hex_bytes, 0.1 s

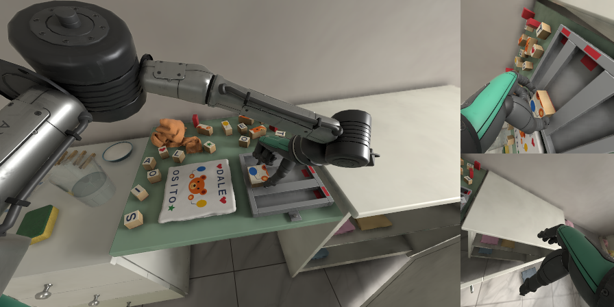R 452 65 33, 0 100 0, 24 0 97, 96, tips 15 -12 123, 21 106 124, 4 106 125, -13 107 122, -28 104 102. L 61 341 276, -47 88 -6, 13 0 -99, 34, tips 15 -13 124, 15 -79 125, 7 -45 63, -10 -42 56, -22 -42 51. Base. Head 15 28. Camera 376, -5 70 72, 100 7 0

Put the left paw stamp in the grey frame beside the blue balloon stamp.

8008008008008008000008008008008008008008008008008008008008008008008008008008008008009C08008008007FF7EC801800800800800800800800800800800800800800800
